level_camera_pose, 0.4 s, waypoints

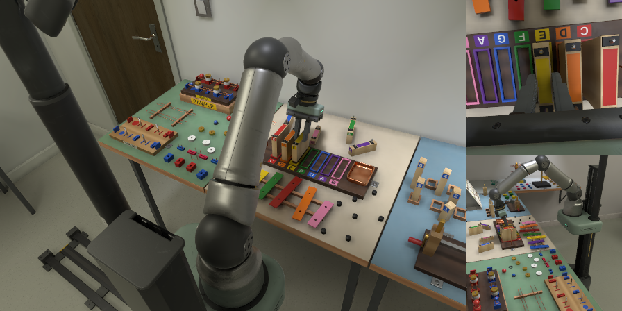R 151 705 884, -16 96 -23, -82 0 57, 19. Base. Camera 810, -8 65 76, 99 12 0
R538676471484596477418500557019 B500500500

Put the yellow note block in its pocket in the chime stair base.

R538677471484596477418500557011
